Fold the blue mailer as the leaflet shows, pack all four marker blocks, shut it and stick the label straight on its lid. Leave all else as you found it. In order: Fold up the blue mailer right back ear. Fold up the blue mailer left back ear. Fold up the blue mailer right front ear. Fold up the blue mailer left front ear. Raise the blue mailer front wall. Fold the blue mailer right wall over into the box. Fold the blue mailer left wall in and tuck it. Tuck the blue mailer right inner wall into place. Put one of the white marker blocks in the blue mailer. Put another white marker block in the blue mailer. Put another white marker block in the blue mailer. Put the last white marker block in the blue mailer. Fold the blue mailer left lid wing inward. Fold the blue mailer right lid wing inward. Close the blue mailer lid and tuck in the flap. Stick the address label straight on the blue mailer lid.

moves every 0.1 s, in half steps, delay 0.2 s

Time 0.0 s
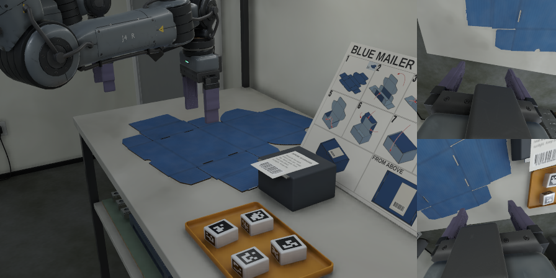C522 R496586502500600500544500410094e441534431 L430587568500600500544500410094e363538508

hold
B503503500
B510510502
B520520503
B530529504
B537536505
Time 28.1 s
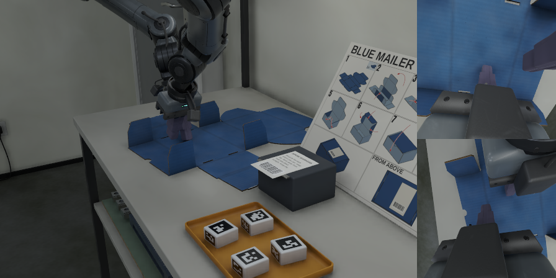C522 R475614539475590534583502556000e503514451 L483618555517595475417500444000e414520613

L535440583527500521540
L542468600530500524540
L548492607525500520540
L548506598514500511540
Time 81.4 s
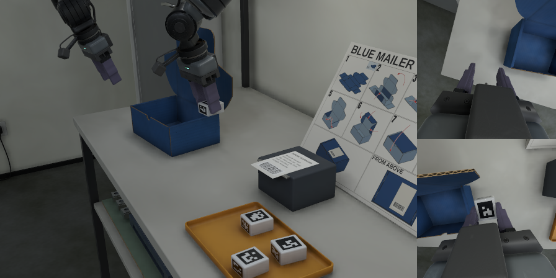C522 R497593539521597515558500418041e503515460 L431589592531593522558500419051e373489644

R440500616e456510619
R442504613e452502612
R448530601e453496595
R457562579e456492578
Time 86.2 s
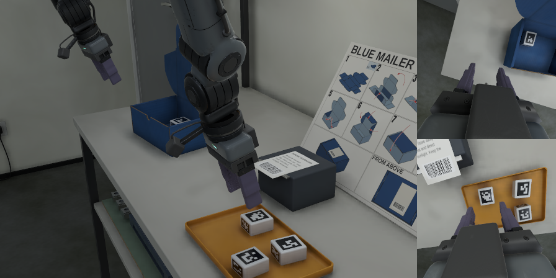C522 R518610446523597511544500410060e492482396 L430589592531593522558500419051e373489644

R509532503500500500460
R507530504500500500460
R503518503
R500504500500500500460
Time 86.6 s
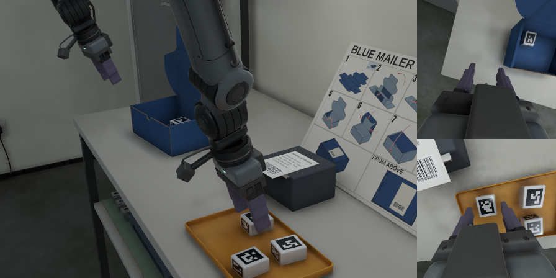C522 R520619448523597511544500410056e493488400 L431590592531593522558500419051e373489644

R499500498500500500490
R499500498500500500490
R500500500500500500490
hold
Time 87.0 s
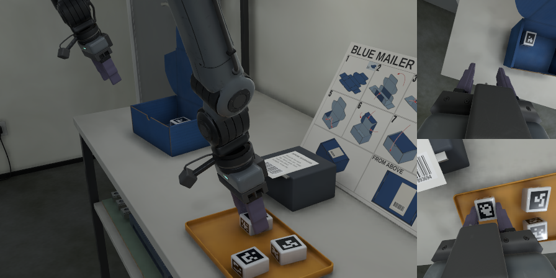C522 R521620448523597511544500410041e493489400 L431590592531593522558500419051e373489644

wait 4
R500444500
R499388504
R498376521
R489398555500498500500
R478440594500494500500
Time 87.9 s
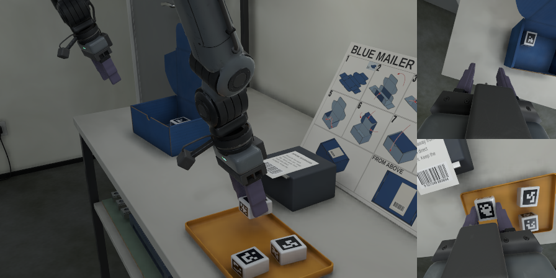C522 R520605448523597511544500410041e492476393 L431590592531593522558500419051e373489644

R473476621500492500500
R471494634500492500500e537568562
R471498634500492500500
R472496631500492500500 L500500500
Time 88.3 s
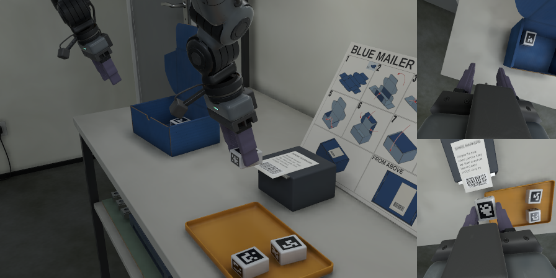C522 R516594470523597512548500412041e497483401 L431590592531593522558500419051e373489644

R470498630500492500500
R471498629500492500500e529568606
R471498629500492500500
R469496628500494500500
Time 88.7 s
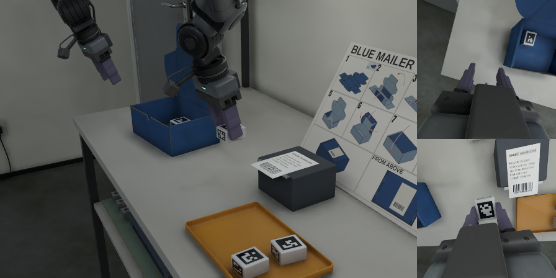C522 R509594499522597514553500415041e504499421 L430590592531593522558500419051e373489644

R463498628500494500500
R456500626e495544631
R451498625e487536633
R451498623e476530630
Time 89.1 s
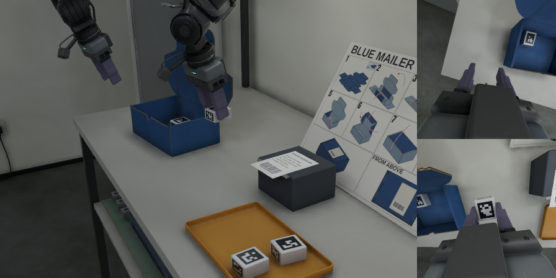C522 R502593528521597515557500418041e505511448 L431589592531593522558500419051e373489644

R450504619e468522624
R453530608e463514607
R461560589501500502500e463510586
R477596549e472508554
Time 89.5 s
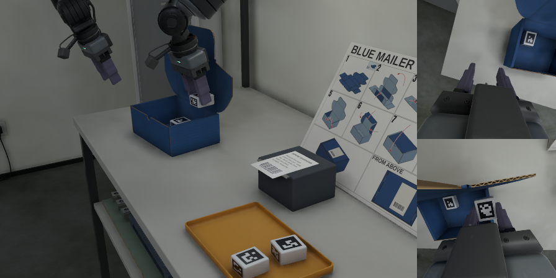C522 R491594555521597515557500418041e498516476 L431589592531593522558500419051e373489644

R492612515e477508530
R501584498
R503544497
R503526497
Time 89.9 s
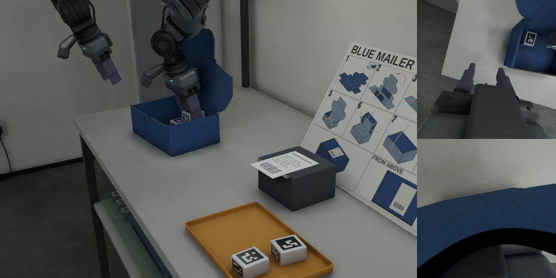C522 R487615564521597514557500418041e493518485 L430589592531593522558500419051e373489644

R501520498500500500517
R500512500
R500504500
hold
